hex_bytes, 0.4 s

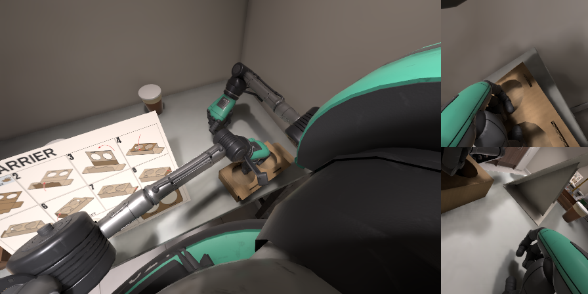R 15 569 460, -6 100 -6, -68 -9 -73, 21, tips 17 22 106, 17 71 107, 7 44 74, -10 40 66, -21 39 59. L 126 546 287, 1 100 0, -82 0 -57, 13, tips 17 -27 106, 17 -66 108, 6 -43 74, -10 -40 66, -21 -39 60. Base. Head -36 54. Camera 593, 2 83 56, 100 -3 0

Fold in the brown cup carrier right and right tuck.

800800800800800800C88800800800800800800800800800800800800800800800800800800800800800F147FD7CE80180684B803800800800800800800800800800800800800800800
